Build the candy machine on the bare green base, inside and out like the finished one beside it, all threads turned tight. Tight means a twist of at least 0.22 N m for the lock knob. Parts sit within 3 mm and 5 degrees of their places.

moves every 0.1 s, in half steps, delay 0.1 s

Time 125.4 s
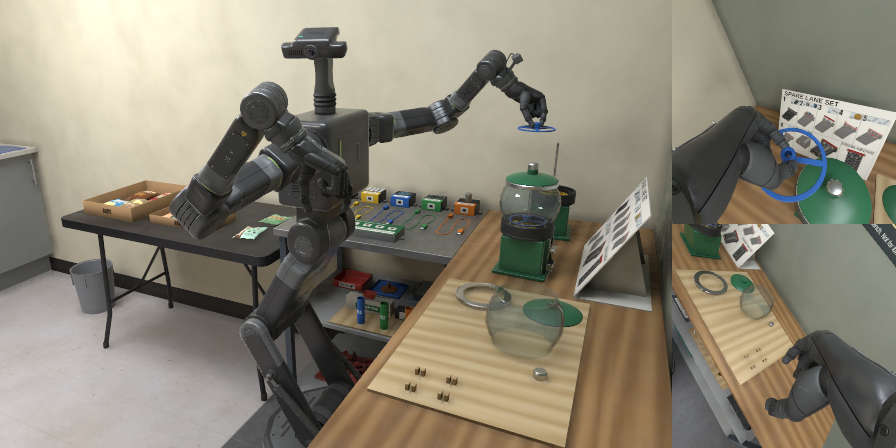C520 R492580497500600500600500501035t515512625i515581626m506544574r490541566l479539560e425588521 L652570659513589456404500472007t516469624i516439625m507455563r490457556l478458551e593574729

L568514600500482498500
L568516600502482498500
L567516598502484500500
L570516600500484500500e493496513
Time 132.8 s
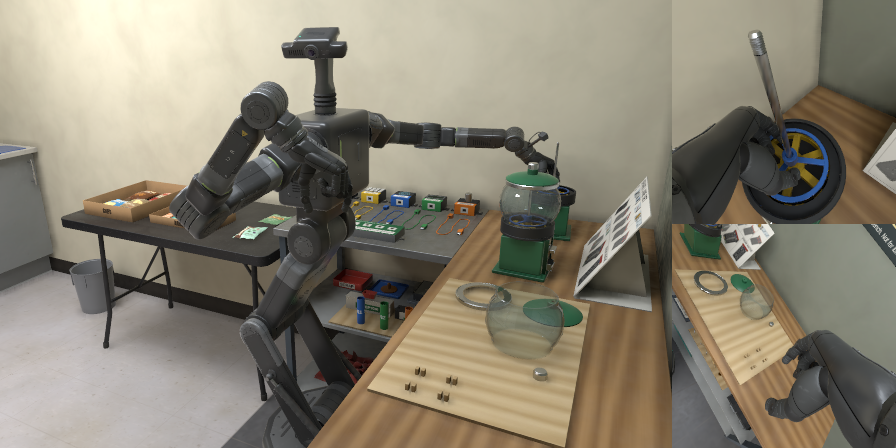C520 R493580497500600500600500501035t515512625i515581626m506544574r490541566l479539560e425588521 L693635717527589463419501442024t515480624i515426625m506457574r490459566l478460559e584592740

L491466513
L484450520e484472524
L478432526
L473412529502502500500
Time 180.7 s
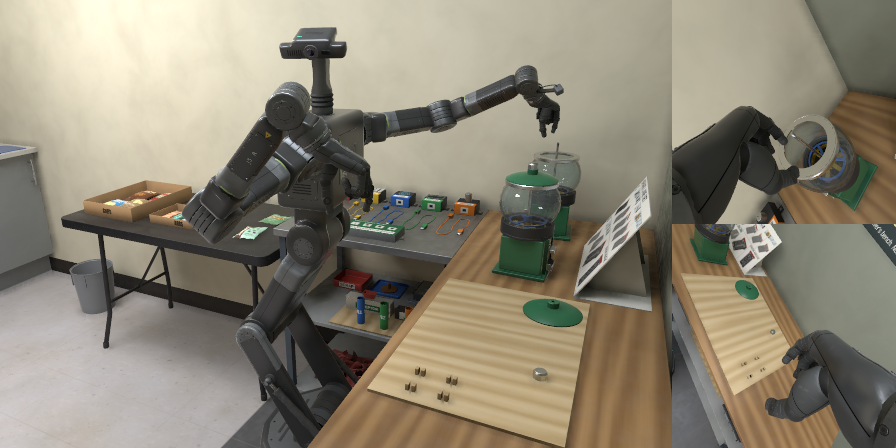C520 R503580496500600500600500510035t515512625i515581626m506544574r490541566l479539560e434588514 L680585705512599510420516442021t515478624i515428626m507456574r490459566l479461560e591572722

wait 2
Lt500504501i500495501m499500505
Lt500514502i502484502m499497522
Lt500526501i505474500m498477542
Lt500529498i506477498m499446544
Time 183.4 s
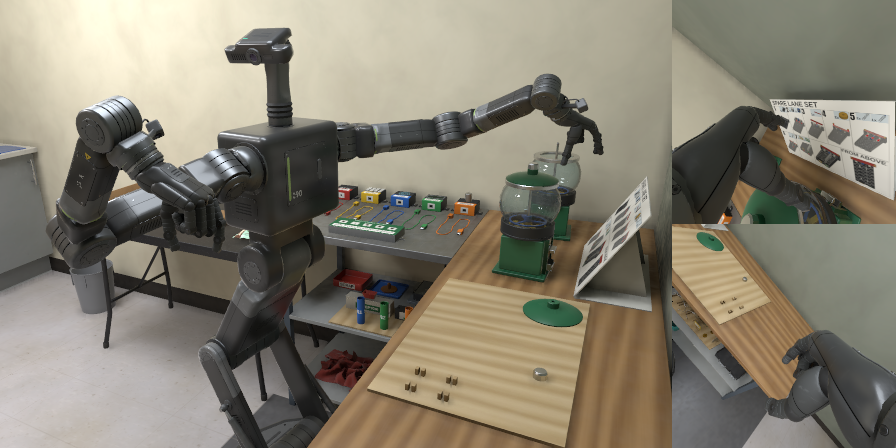C520 R439580452500600501599500484035t515512625i515581626m506544574r490541566l479539560e378588489 L665584608515599507408516465096t515512623i524394624m506394625r490459566l479461560e584573648

hold
hold
hold
hold
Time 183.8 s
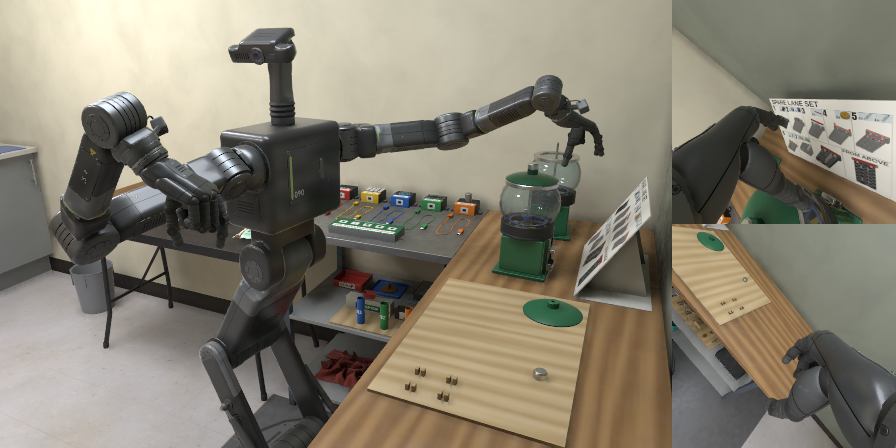C520 R441579454500600500599500484035t515512625i515581626m506544574r490541566l479539560e378588489 L667586611514599506408515465096t515512623i524394624m506394625r490459566l479461560e584573649

hold
hold
hold
L495500492500504502500t500498500i500504501m500502500
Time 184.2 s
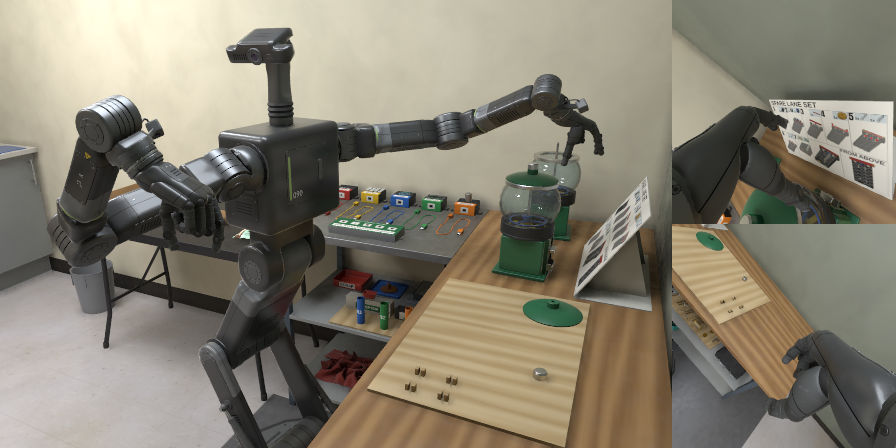C520 R439580453500600500599500484035t515512625i515581626m506544574r490541566l479539560e378588489 L666585609514599507408516465096t515512623i524394624m506394625r490459566l479461560e584572648

L486500477498510502500t500493501i500509501m500507500
L472500454498518504500t500488501i500514501m500513500
L462504439499524506500t500486501i500512500m500513500
L452514420499530508500i500511500m500513500
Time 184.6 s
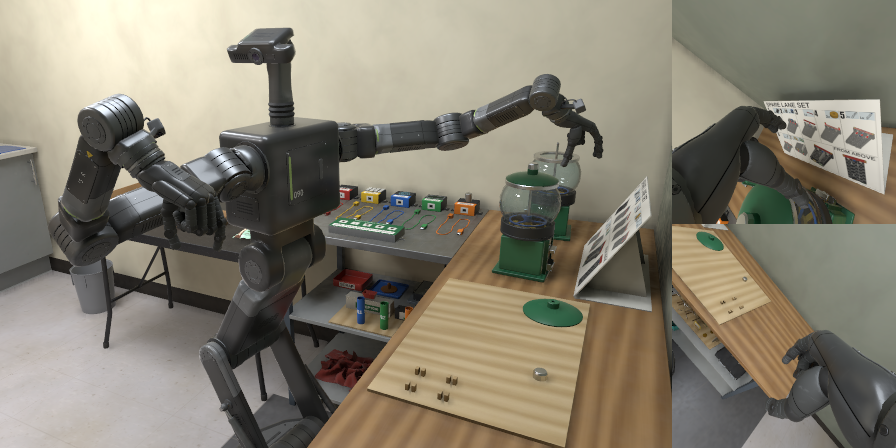C520 R440580453500600500599500484035t515512625i515581626m506544574r490541566l479539560e378588489 L663585605513599505406514470090t515507624i524404626m506401625r490459566l479461560e584573648

L448526410497534508500i500511500m500512500
L445542407497536510500t500497498i500512500m500512500
L448556410497534510500t500492500i500510500m500511500e501526488
L452570418499530508500t500488500i500505500m500505500e501528488
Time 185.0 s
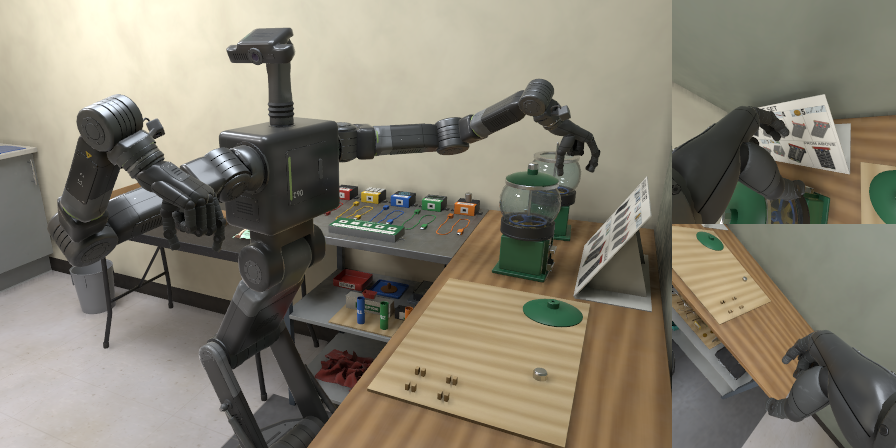C520 R440580453500600500599500484035t515512625i515581626m506544574r490541566l479539560e378588489 L653590588509600502401509492063t515496624i524418626m506417625r490459566l479461560e584577645

L459580429499528508500t500493500i500501500m500501500e499536490
L464596441499524508500t501490499i500506499m500505499r500500499l500499499e499542490
L471602450499520506500t500499500i500501500m500502500r500501500l500499500e496544496
L476610462500516504500t500498500i500501500m500501500
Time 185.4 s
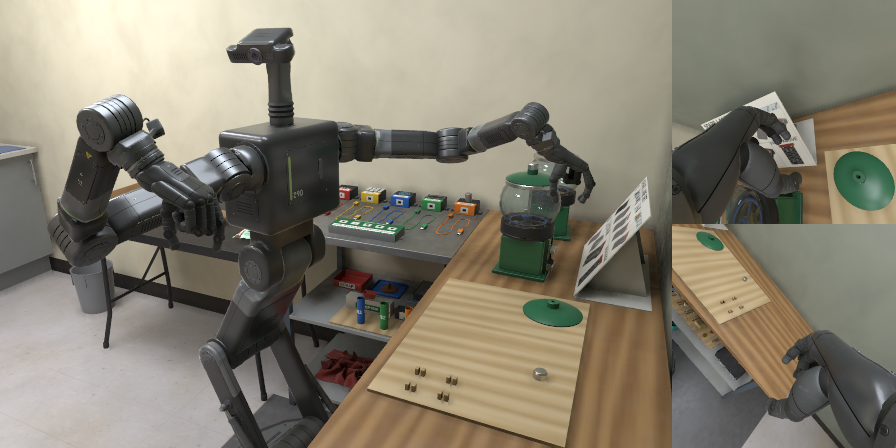C520 R440580453500600500599500484035t515512625i515581626m506544574r490541566l479539560e378588489 L644605573503600500401503511047t515485624i524424625m506423625r490459566l479461560e584583643

L481614470500512502500i500498500
L488616479498508502500t500499500
L490620483498506502500i500499500
L493618489500506502500t500499500
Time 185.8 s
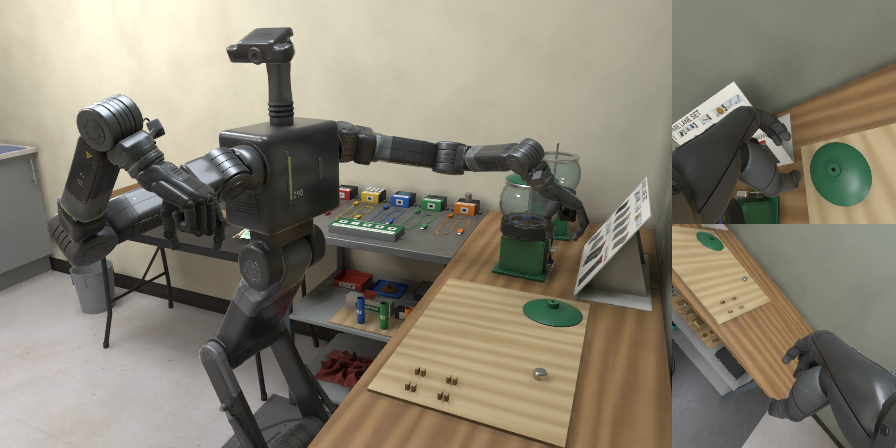C520 R440580453500600500599500484035t515512625i515581626m506544574r490541566l479539560e378588489 L640628566501600500402501520044t515483624i524425625m506424625r490460566l479460560e583593643

L495618492e489540495
L498602498
L500582500
L500558502
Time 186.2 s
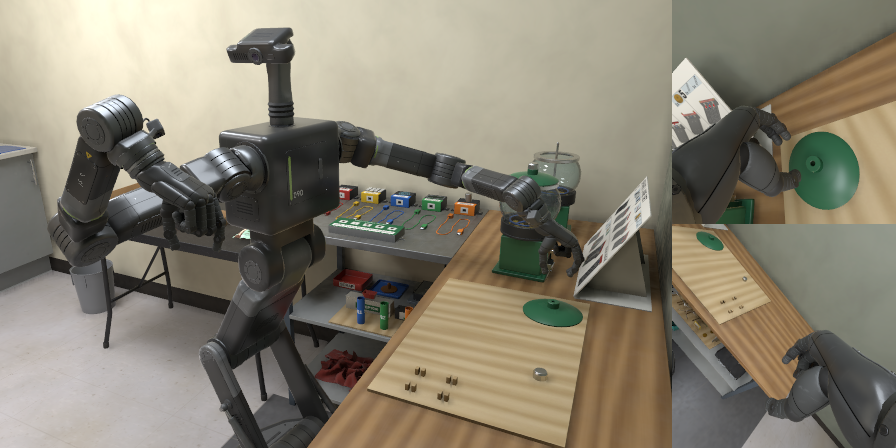C520 R440580453500600500599500484035t515512625i515581626m506544574r490541566l479539560e378588489 L638651564500600501403500522044t515482624i524424625m506424625r490460566l479460560e581601642

L500542502
L500524502
L500514502
hold
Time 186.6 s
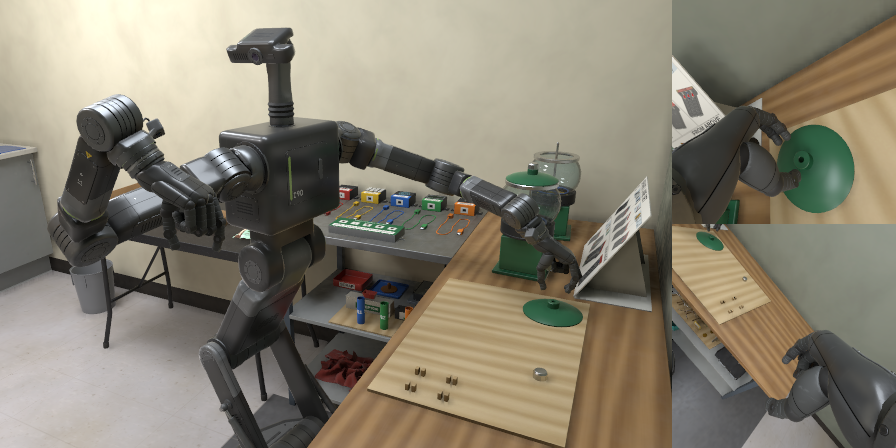C520 R440580453500600500599500484035t515512625i515581626m506544574r490541566l479539560e378588489 L638660564500600500402500522044t515482624i524424625m506424625r490460566l479460560e579605641

hold
hold
L498522500498502500500
L498544500
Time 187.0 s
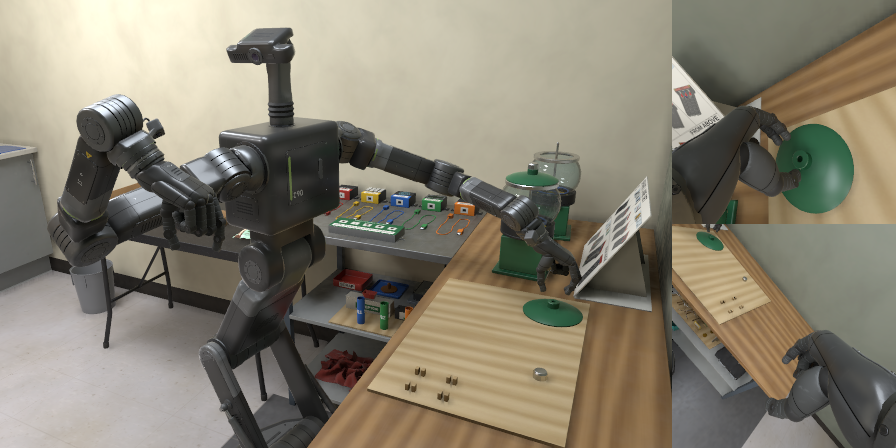C520 R440580453500600500599500484035t515512625i515581626m506544574r490541566l479539560e378588489 L638661564500600500403500522044t515482624i524424625m506424625r490460566l479460560e579606641

L498548500
L500530500
L500516502
L500512504
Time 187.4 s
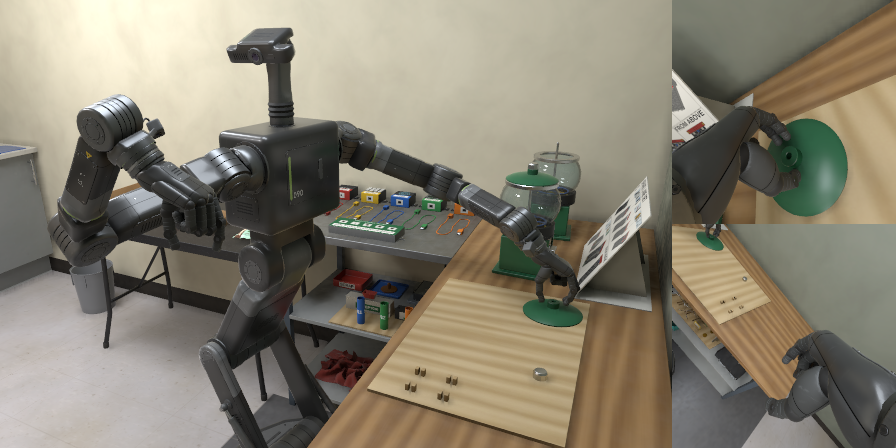C520 R440580453500600500599500484035t515512625i515581626m506544574r490541566l479539560e378588489 L638669563500600500403500523044t515482624i524424625m506424625r490460566l479460560e578609640

L500508502
L500504502
hold
hold
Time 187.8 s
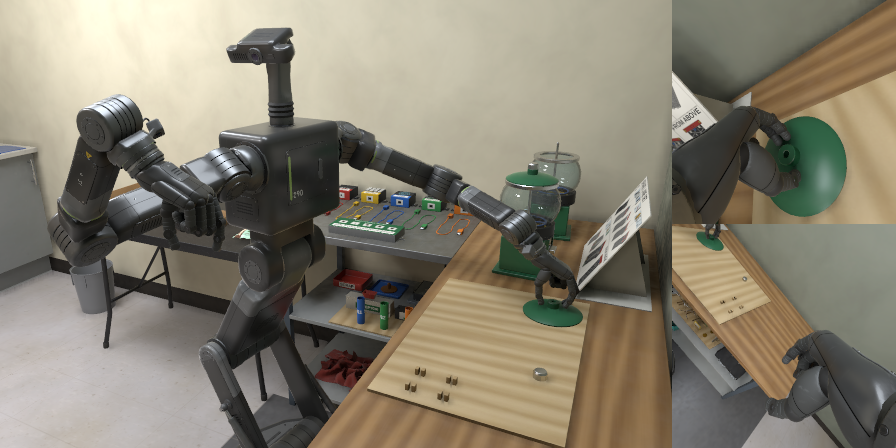C520 R440580453500600500599500484035t515512625i515581626m506544574r490541566l479539560e378588489 L638670564500600500403500523044t515482624i524424625m506424625r490460566l479460560e578610639

hold
Lt500495500i500505500m500504500
L502500502
Li500505500m500504500
Lt500496500i500505500m500504500
Lt500496500i500505500m500504500
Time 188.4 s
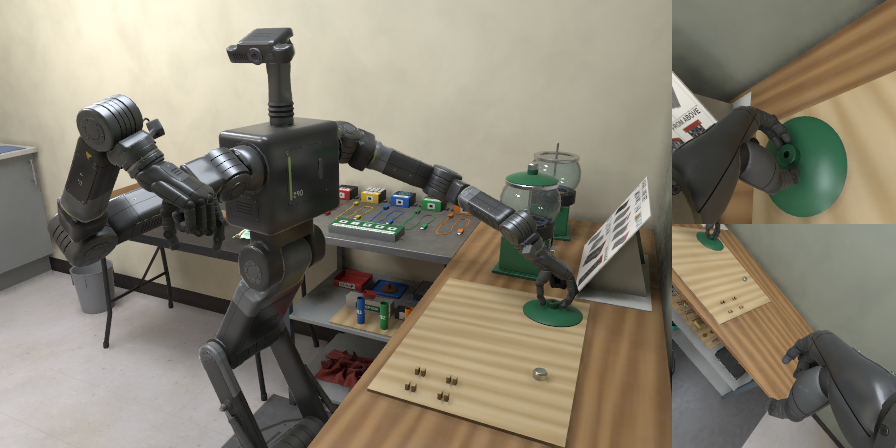C520 R440580453500600500599500484035t515512625i515581626m506544574r490541566l479539560e378588489 L638670564500600500403500523035t515478624i524429625m506428625r490460566l479460560e578610639

Li500505500m500504500
Lt500496500i500505500m500504500
Lt500496500i500502500m500504500
Lt500501500i500499500m500504500
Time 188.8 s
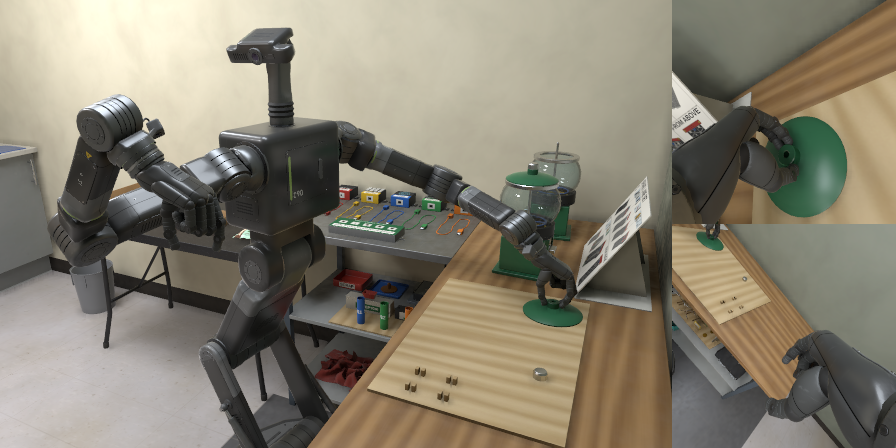C520 R440580453500600500599500484035t515512625i515581626m506544574r490541566l479539560e378588489 L638670564500600500403500523027t515475624i524434626m506432625r490460566l479460560e578610639

Li500499500m500504501
Lt500489498i499507499m500503499r500499499l500500499
Lt501480495i499511497m500507497r500500497l500500497
Lt501485496i499508498m500504497l501500497
Lt501484495i499508497m500506497r500500497
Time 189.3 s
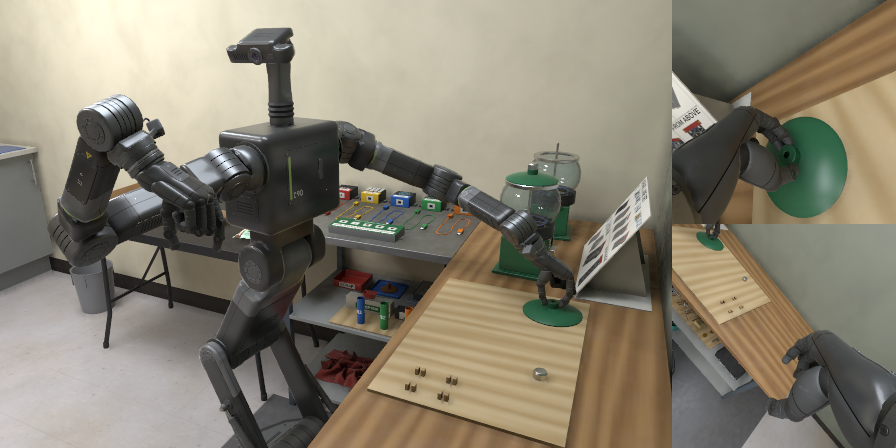C520 R440580453500600500599500484035t515512625i515581626m506544574r490541566l479539560e378588489 L638670564500600500403500523023t515473624i524435626m506435625r490460565l479460559e578610639

Lt502482495i498510497m499508497r500500497l501499498
Lt502480494r500500497l500500498
Li498511497m500509497r500500497l500500498
L500496502r500500497l500500498
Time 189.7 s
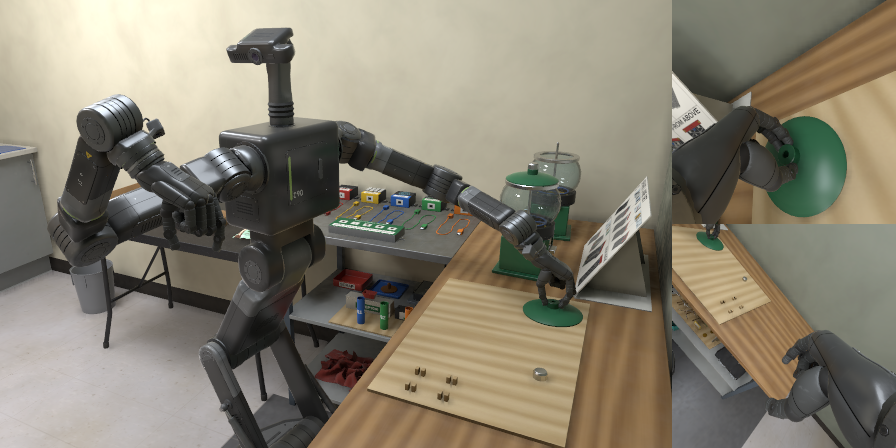C520 R440580453500600500599500484035t515512625i515581626m506544574r490541566l479539560e378588489 L638670564500600500403500523023t515473624i524435625m506435625r490460561l479460555e578610639

L500492502t502480494l500499498
L500486502r500499497l500499498
L502472500t502478493i498512496m499509496l500499498
L500458500t503476492i498514496m499511496
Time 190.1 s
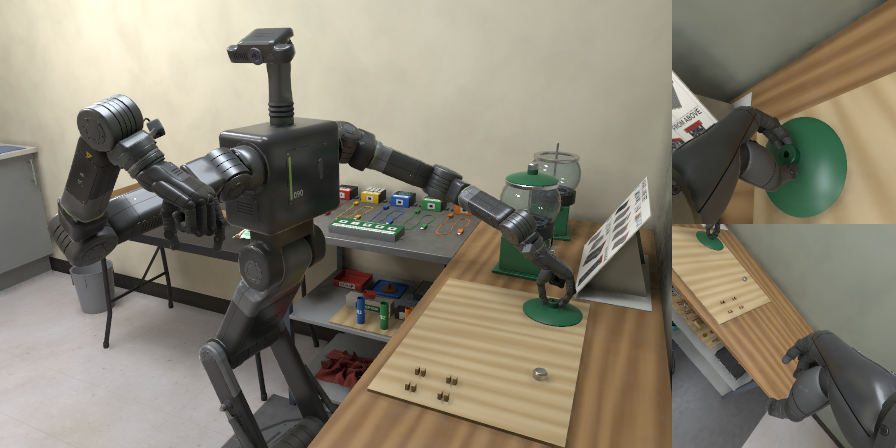C520 R440580453500600500599500484035t515512625i515581626m506544574r490541566l479539560e378588489 L638669564500600500403500523023t515473624i524435626m507435625r490460558l479459553e578610640

L500438502t503473491i498515495m499512495r499499499l500499499
L500422504t503473490e513466511
L502398502r499499499e515456511
L500386502r500498499e515452509
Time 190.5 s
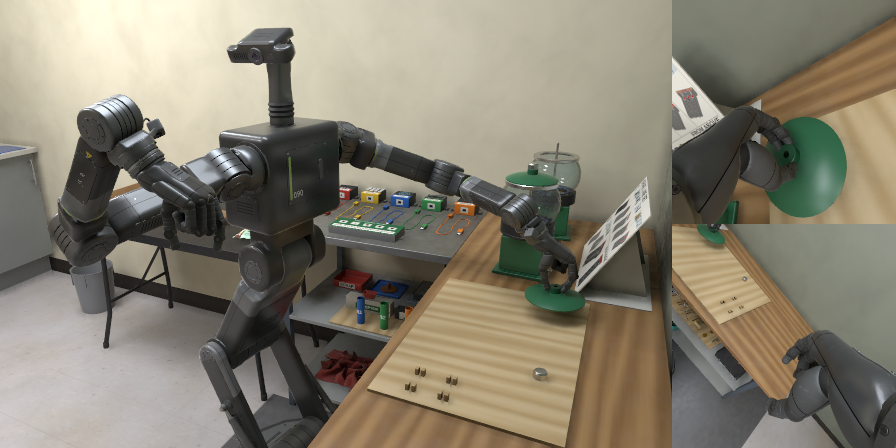C520 R440580453500600500599500484035t515512625i515581626m506544574r490541566l479539560e378588489 L638657563500600499403500523022t515472624i524436626m506436625r490459557l478458551e579605641

L501376506e515452507
L501376508e513452507
L503376514500498502500e512450503
L506374518500496500500
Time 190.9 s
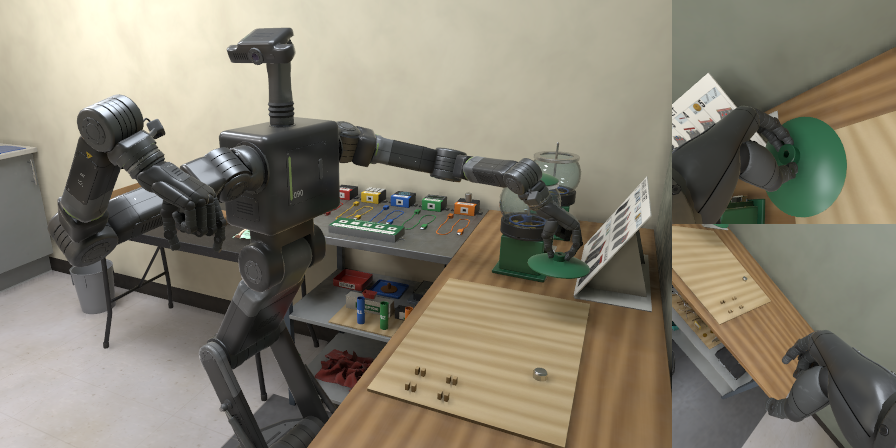C520 R440580453500600500599500484035t515512625i515581626m506544574r490541566l479539560e378588489 L638634564500600499403500523022t515472624i524436626m506435625r490457556l478458551e582596643

L508376525500496500500
L509380533500496500500
L512380543500494500500
L513386551500492502500
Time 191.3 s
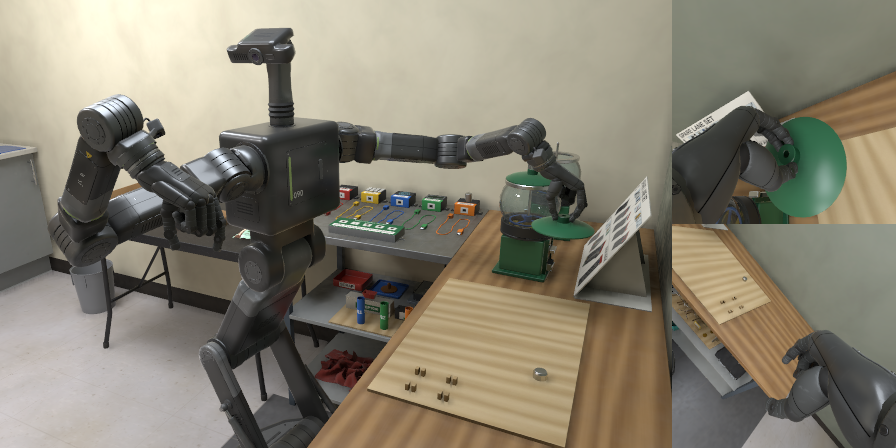C520 R440580453500600500599500484035t515512625i515581626m506544574r490541566l479539560e378588489 L640610569500600499402500520022t515472624i524436626m506435625r490457556l478458551e584587643

L517392559500490500500e501450514
L520396566500490500500e500448518
L523404578500488500500
L526410586500486500500
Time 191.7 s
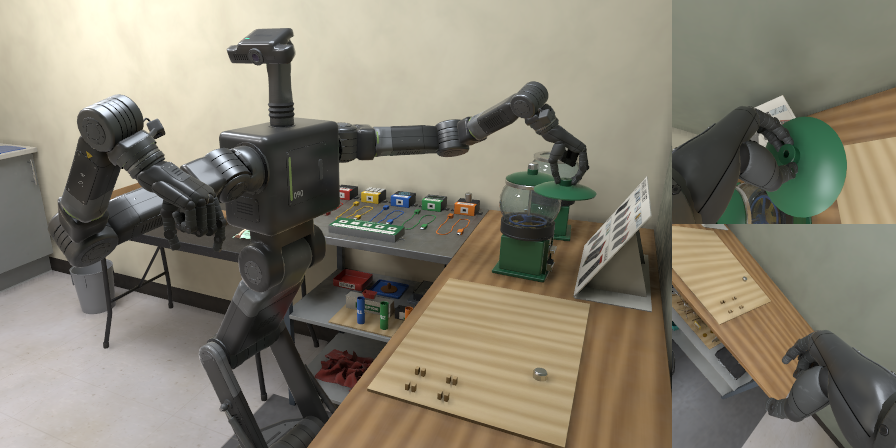C520 R440580453500600500599500484035t515512625i515581626m506544574r490541566l479539560e378588489 L644590581500600499401500514022t515472624i524436626m506435625r490457556l478458551e584577646

L527422592500484500500
L529430598500484500500
L532438604500484500500
L532446608500482500500
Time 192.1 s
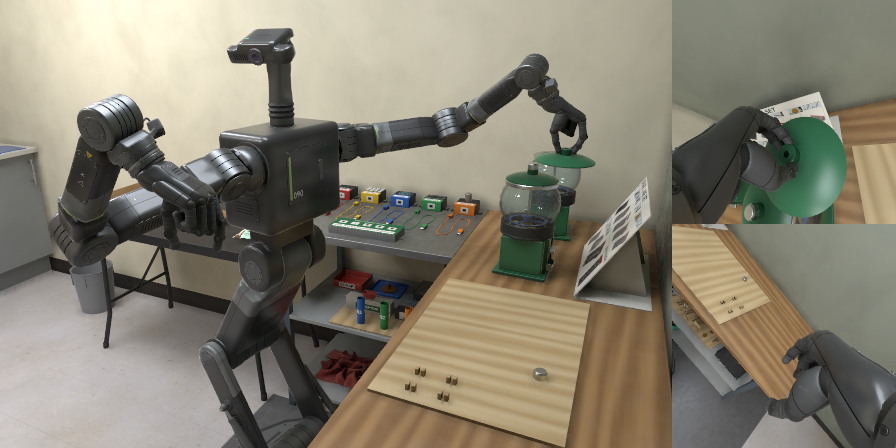C520 R440580453500600500599500484035t515512625i515581626m506544574r490541566l479539560e378588489 L649575599500600499400500503022t515472624i524436626m506435625r490457556l478458551e583570651

L532456609502482500500
L533464613502482500500
L535470615500482498500e489476531
L535478615500480498500i497516494m500511495
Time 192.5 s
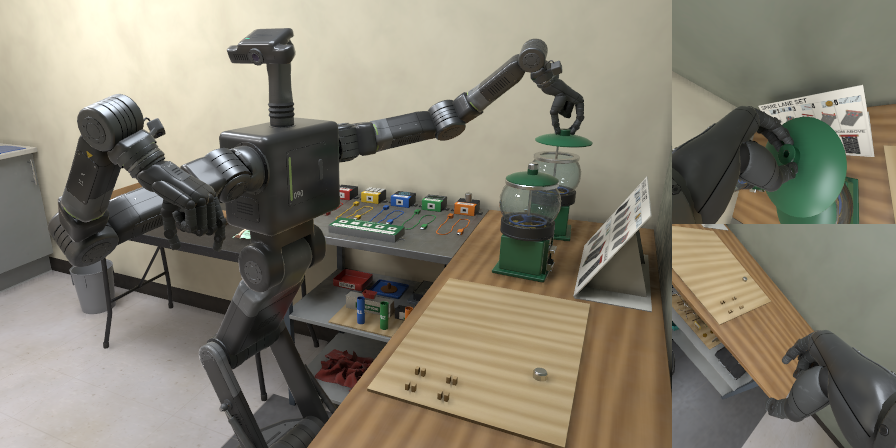C520 R440580453500600500599500484035t515512625i515581626m506544574r490541566l479539560e378588489 L656567620500600500400500491022t515472624i524436626m506435625r490457556l478458551e582565656

L535486617500480500500
L535494617502480500500
L535500615502482500500
L534502609502482498500
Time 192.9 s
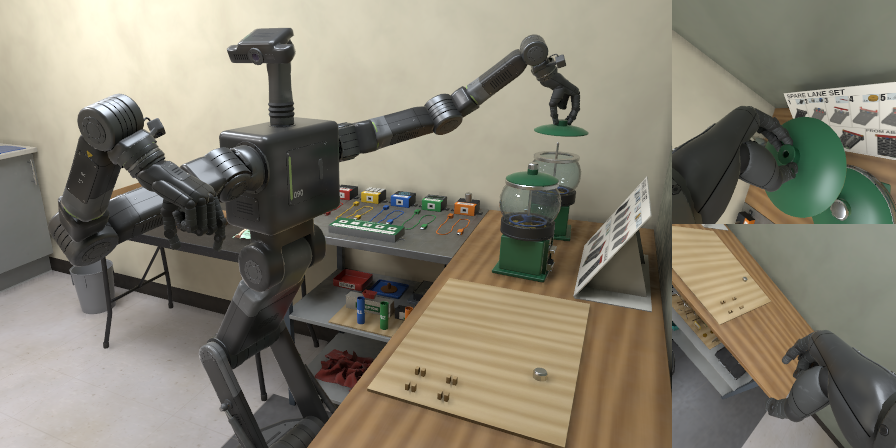C520 R440580453500600500599500484035t515512625i515581626m506544574r490541566l479539560e378588489 L664565643500600499403499478022t515472624i523436625m506435625r490457556l478458551e580562660

L528504590500484498500
L518502561500490498500
L509500529
L503498508502498500500
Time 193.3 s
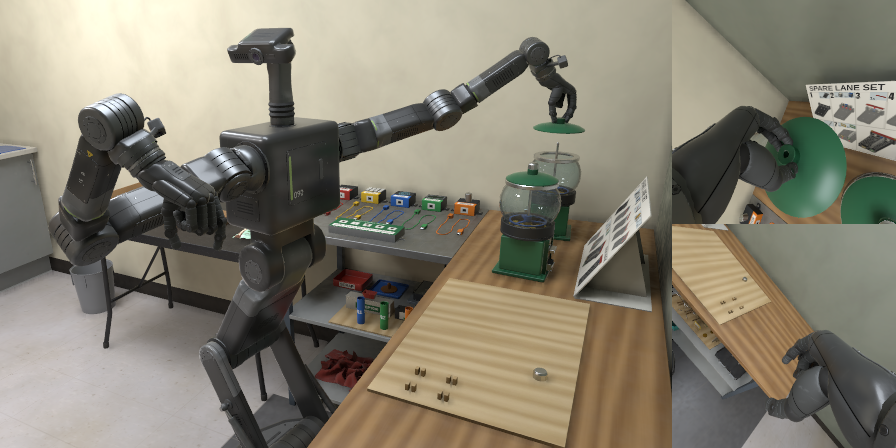C520 R440580454500600500599500484035t515512625i515581626m506544574r490541566l479539560e378588489 L669566660500600499405500469022t515472624i523436625m506435625r490457556l478458551e579558660

L500496498
hold
hold
B500503500
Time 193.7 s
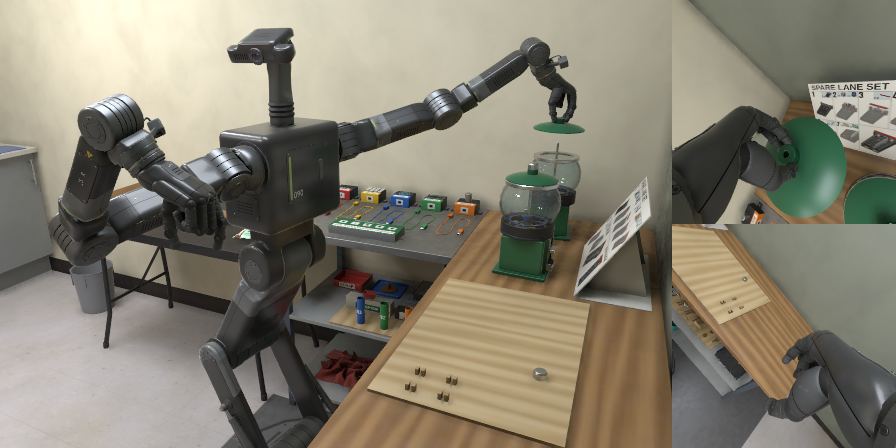C520 R440580453500600500599500484035t515512625i515581626m506544574r490541566l479539560e378588489 L669566660500600500405500469022t515472624i523436625m506436625r490457556l478458551e579558660

B499511501
B497523503
B496535504
B495545505
